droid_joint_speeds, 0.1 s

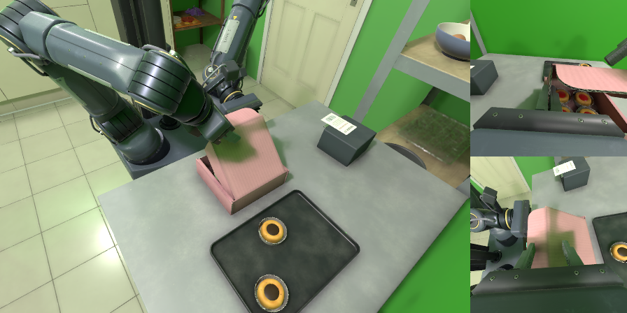R joints -4 16 15 80 -162 -85 114, 418 -53 170, -13 65 -75, 98 -2 -18, 55. L joints -50 8 0 136 -112 57 124, 423 58 97, 96 -3 -27, -4 -100 -1, 2. Torso joints 310. Base. Camera 750 -317 524, -51 46 -72, 61 79 7

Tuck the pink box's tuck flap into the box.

[0.04, 0.13, -0.04, 0.02, -0.02, 0.11, -0.13, 0.51, 0.00, 0.00, 0.00, 0.00, 0.00, 0.00, 0.00, 1.00, 0.000, 0.000, 0.000, 0.00]
